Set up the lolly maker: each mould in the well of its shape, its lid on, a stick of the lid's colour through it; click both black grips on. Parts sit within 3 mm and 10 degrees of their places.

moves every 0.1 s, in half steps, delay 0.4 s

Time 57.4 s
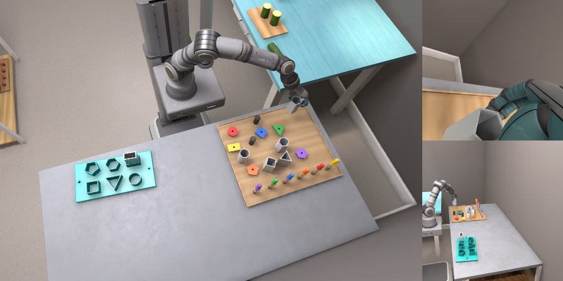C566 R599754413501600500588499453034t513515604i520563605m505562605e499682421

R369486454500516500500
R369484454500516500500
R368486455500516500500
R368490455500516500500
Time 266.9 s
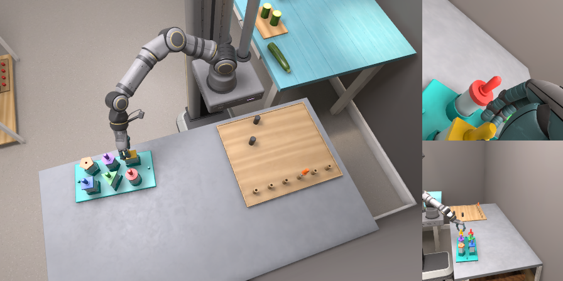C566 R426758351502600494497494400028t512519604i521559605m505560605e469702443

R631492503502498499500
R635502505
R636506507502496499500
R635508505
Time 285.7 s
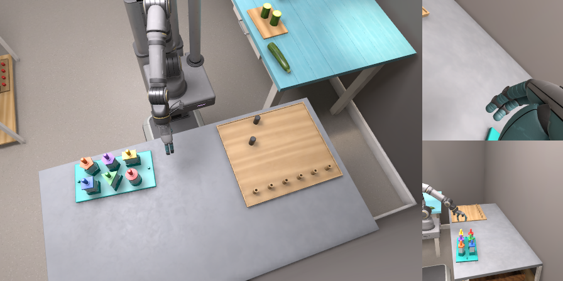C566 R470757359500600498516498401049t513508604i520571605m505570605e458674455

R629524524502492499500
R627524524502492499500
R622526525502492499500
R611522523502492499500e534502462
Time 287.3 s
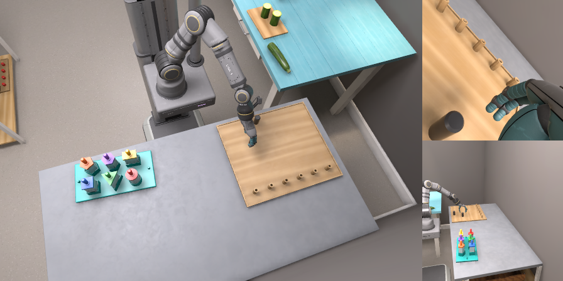C566 R552772376499600499532500405049t513508604i520571605m505570605e495683448

R499498498
R499500498t500503500i500498500m501498500
R499508498t500509500i500493500m501493500
R498520501t500513500i500488500m500488500
R497530500t500512500i500488500m500488500
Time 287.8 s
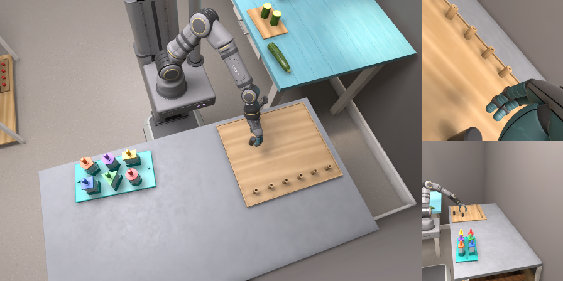C566 R557773377500600499532499405049t513508604i520571605m505570605e498685448

R497534500t500510500i500488500m500488500
R499530498t500509500i500489500
R499524498t500496500i500494500m500499500
Rt500508497i499496498m500495497
R497510500503498500500t502522492i498491496m499489495
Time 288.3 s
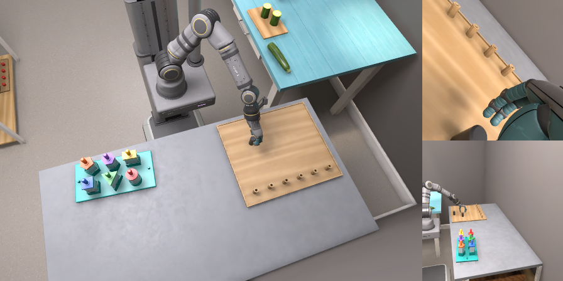C566 R557776378500600499532499405028t513520604i520560605m505559605e500686448

R497504500t504534485i498487494m499485493
Rm499485493
R499502498500500500500t504532486i497486495m499484493
R499500498
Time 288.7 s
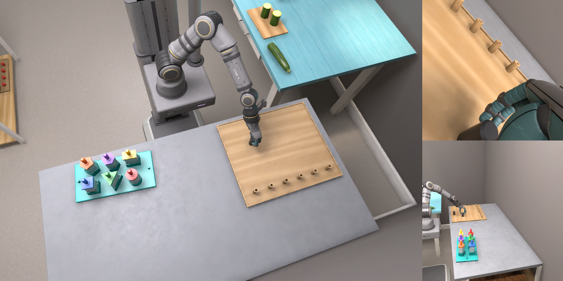C566 R557780378500600499532499405020t513520604i520552606m506555605e503688448

R499488498
R495472496
R473456491t503530487
R443448481500502500500t501523491i499488496m501488495
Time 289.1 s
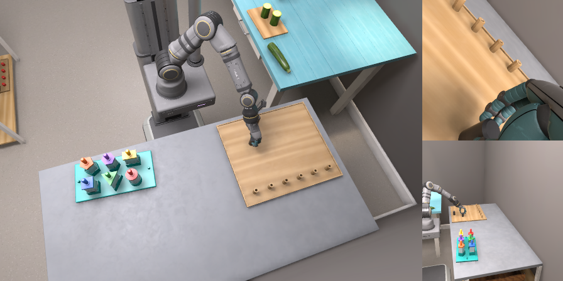C566 R557781378500600500533500406017t513524604i520552605m504554605e502688448

R408454472t500522492i499489496e426454486
R386466464500504500500t500524491i499488496m501487495e420456481
R372480462t501527489i498487495m501486494
R370490461500504500500t502530486i498485494m500484492
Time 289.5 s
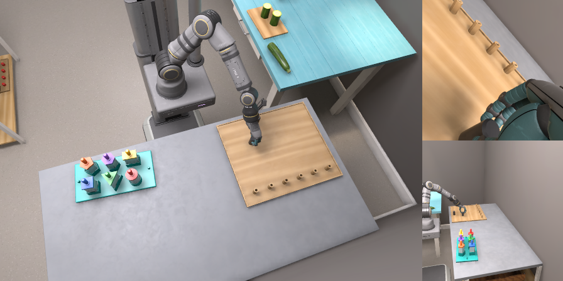C566 R556777377500600500533500406017t514524604i519553605m503554605e500686448

R376494464t503531486i497485494m499483492
R386496466501504502500
R393498469
R397498471501504502500
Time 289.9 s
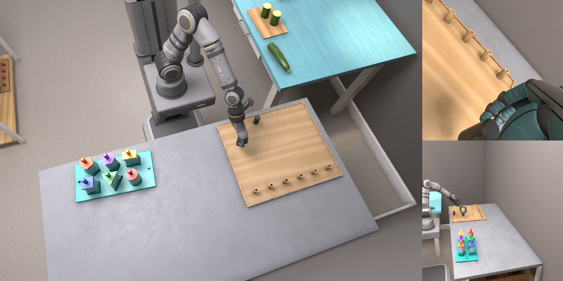C566 R538770372500600500531500405017t513524604i520553605m505555605e486678445

R397498471
R390496468500504500500
R378494462498504501500
R370492458498504501500
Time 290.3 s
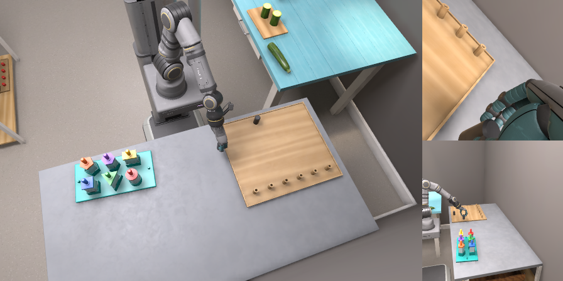C566 R515769365500600500530500405017t513524604i519552605m503554605e471674441

R364492458498504501500
R363492459500504500500t502531486
R361494460498504501500
R361496460500504503500
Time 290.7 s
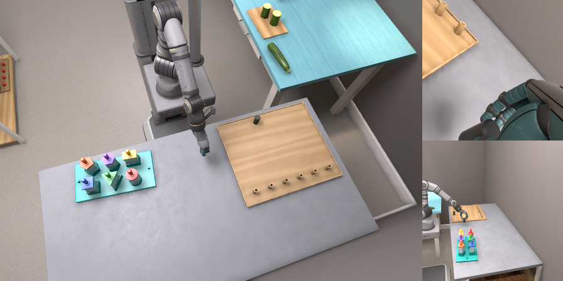C566 R496769359500600500528500404017t513524604i519552605m503554605e465673441

R363498459500504503500
R368504460
R375512462498504501500e477510444
R398522469
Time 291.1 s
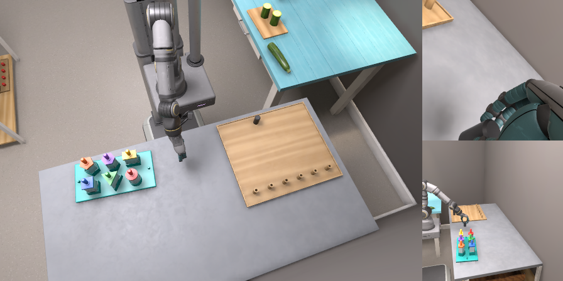C566 R476768353501600500526500403017t513524604i519552605m503554605e461673439

R431530479
R464528490
hold
R496506498t499524491i499488496m502486494
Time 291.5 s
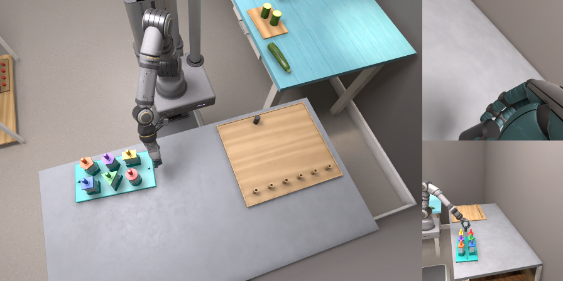C566 R453768346500600500524500403017t513524604i519552605m503554605e459674431

Rt499522492i499490497m502488495
hold
hold
R501502502
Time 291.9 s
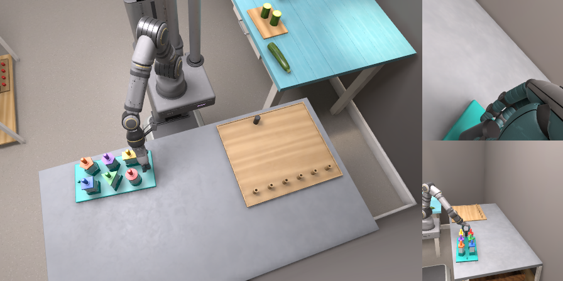C566 R443773343500600500523500403017t513524604i519552605m503554605e456676425

R502506503497500500500
R504512505t504523492
R502518503
R500522500498500501500
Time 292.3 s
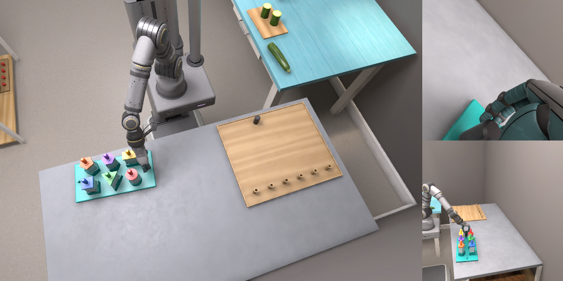C566 R443773343500600500523500403018t509523604i520552605m506555606e456676425

R500522500
R500520500t505523491
R500518500
R499516498
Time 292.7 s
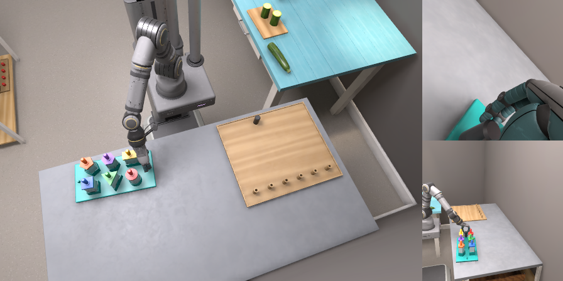C566 R444775344500600498523498403018t510523604i520552605m506555606e455676424

R499516498
R500514500t504525491i498489496m499486494
R500514500t505528489i497487495m499485493
R500510500t506531486i497486494m499484492
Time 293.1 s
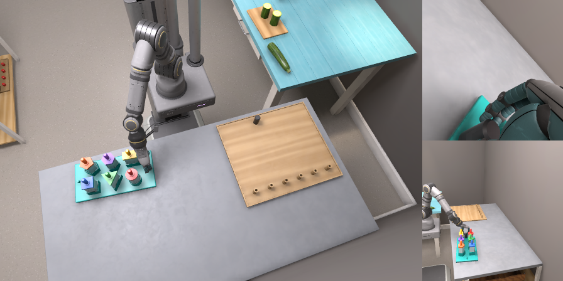C566 R444778344500600498523498403018t511523604i520552605m506555606e454677422

R499506498t506532485m499483492
R499504498
Rt506532486
hold
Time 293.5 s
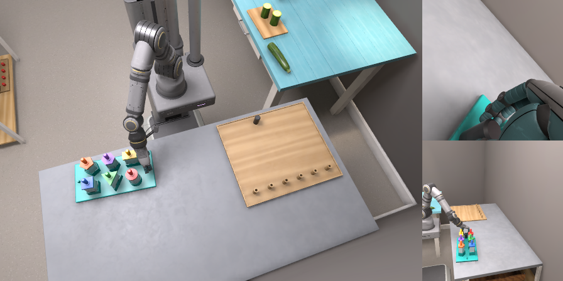C566 R444779344499600497523497403017t511523604i520552605m505555605e454677421

hold
R500502497t502523491i499489496m502487495
Rt500507498i500497499m501496499
R502500499t499499500i500501500m499500500
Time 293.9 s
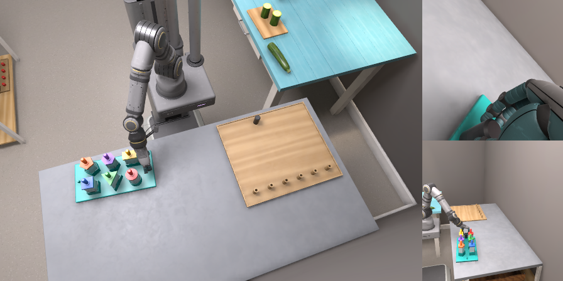C566 R444779344499600497523498403017t513524604i519552605m503554605e454677422

R500500500t499499500m499501500
R497490500504500499500t500499500i499502500m499502500
R494478502t500499500i500502500m500502500
R496468501504500499500t500496500i500506500m500505500
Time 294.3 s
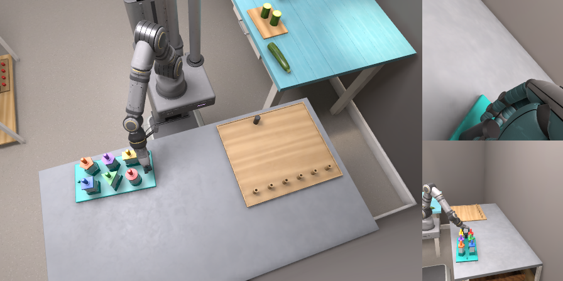C566 R444779344499600498523498403019t513522604i520553605m504555605e454677422

R497466500i500506500m501506500
R499476498i501504500m502503500
hold
hold
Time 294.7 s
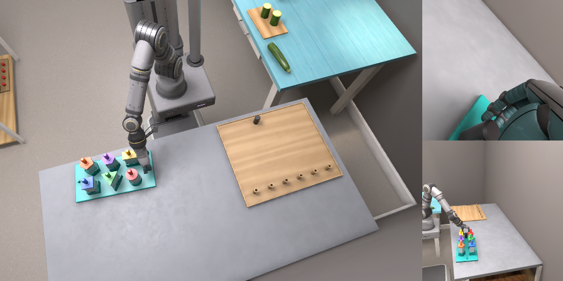C566 R443777344500600499523499403023t513520604i519556605m503557605e455677423

R500500500m501500500
hold
Rt500502500i500498500m501498500
Rt500504500i500495500m500495500
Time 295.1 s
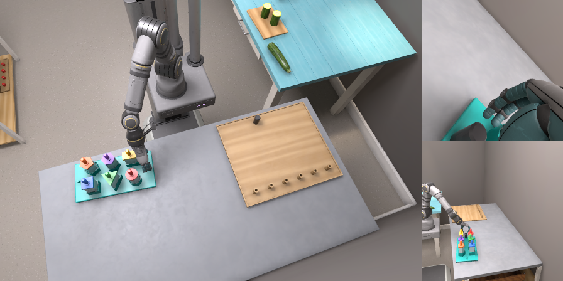C566 R443773344500600500523500403031t513517604i520561605m504561605e456676425

hold
Rt500503500i500495500m500495500
Rt500503500i500495500m500495500
Ri500495500m500495500
Rt500503500i500495500m500495500
Rt500503500i500495500m500495500
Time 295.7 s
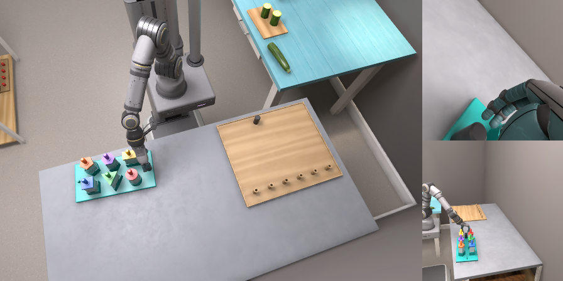C566 R443773344500600500523500403024t513520604i520557605m505557605e456676425

Rt500503500i500495500m500495500
Rt500503500i500495500m500495500
Rt500503501i500495500m500495500
Rt500504501i500495500m500495500
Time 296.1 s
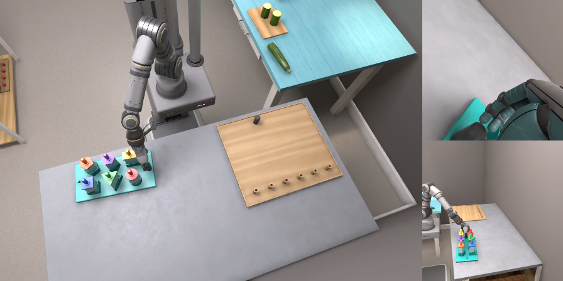C566 R443773344500600500523500403016t513523604i520551605m505551605e456676425

Rt500505500
R500508500t500506500
R500516500t500506500
R500520500t500506500
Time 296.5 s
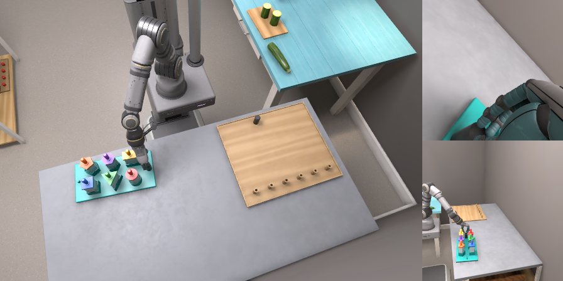C566 R443773344500600500523500403006t513526604i520545606m505545605e456676425

R500522500t500503499i499499500m500499500
R500526500t500508497i499496499m500496499
R499532498i499495498
hold
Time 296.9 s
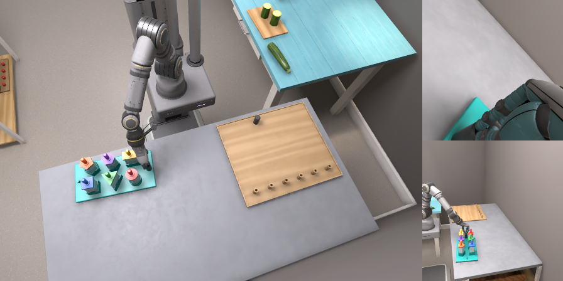C566 R443774344500600500523500403000t513532605i520541605m505541605e455676424

hold
R500522500
R500514500
R500506500
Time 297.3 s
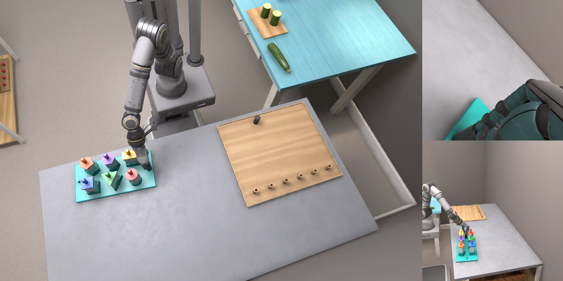C566 R443774344500600499523499403000t513532605i520539604m506539604e455676424

R498500501
R498498501
hold
R499500498t501506498i500502500m499500499
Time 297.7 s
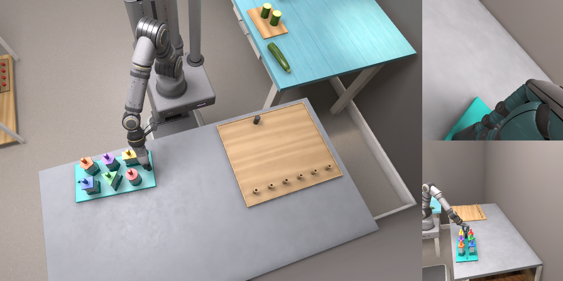C566 R443775344499600500523500403000t513532605i520538604m506539604e455676424

Rt501507498
Rt501509497i499500500m500499499
Rt502513496i499498499m500496498
Rt502511496i499495498m500495498
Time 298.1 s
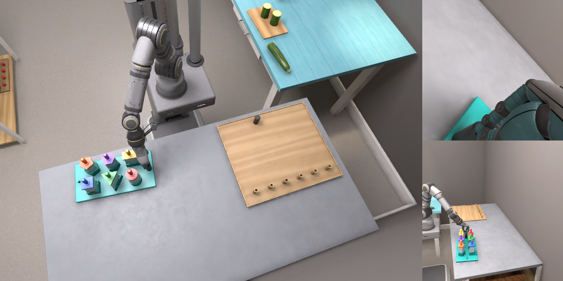C566 R443774344500600500523500403000t512533605i520538604m506539605e455676424

Rt501507498i499496499m499497500
Re512500496
Rm499497499
Rt501505498i499501500m500500499e521502491
Rt501508497i499498499m500497498
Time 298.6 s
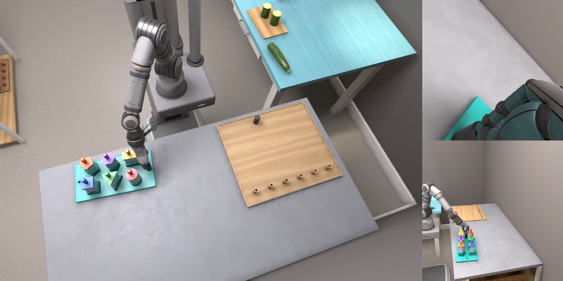C566 R443774344500600500523500403000t512534605i520538604m506539604e455676424

R502490499t501504498i500501500m500501499e518500501
R502474499t500491501i503513502m501514502
R511450504t500478501i501525502m501527502
R525428513500498500500t500475500i500526500m500528500
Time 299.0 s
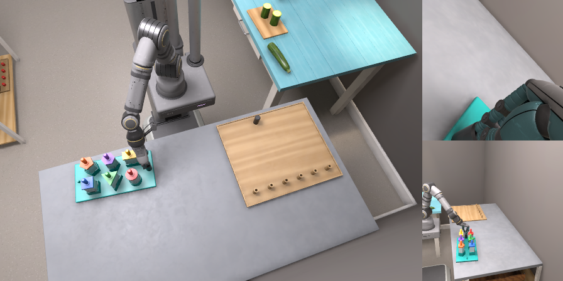C566 R443774344500600500523500403000t512534605i520540605m505539605e457676423

R552420525500496500500i499519499m500518499
R578428539500492500500t500491499i499509499
R600448549500490500500
R613466555500490500500
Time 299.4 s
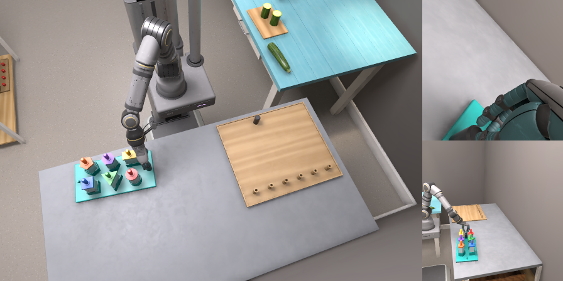C566 R444770344500600500523500403014t513526605i522552607m506553606e460676426

R617482557502490499500
R618494558502490499500
R618504558502488499500
R619510557502488499500
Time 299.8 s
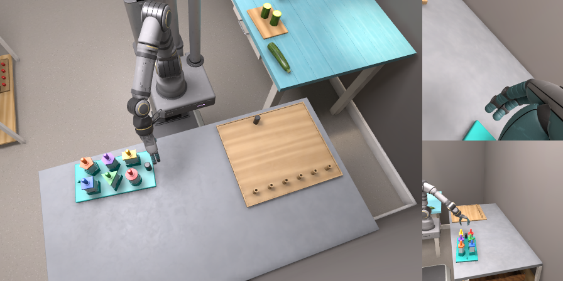C566 R458757352500600500528500404049t513509604i520570606m506570605e457673447

R619514557502488499500
R619516557502490499500
R618520558502490499500
R617522557500490497500
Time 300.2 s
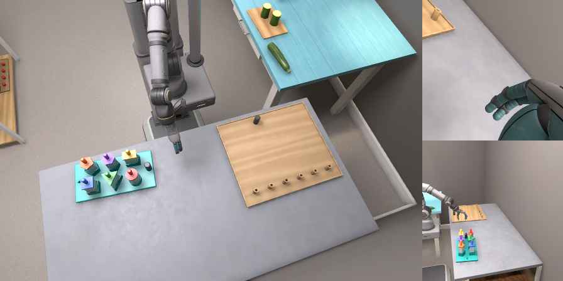C566 R477756361500600500533500406050t513508604i520570606m506570605e458674455

R617524557500488497500
R619524557500488497500
R619524557502488499500
R619524557502490499500
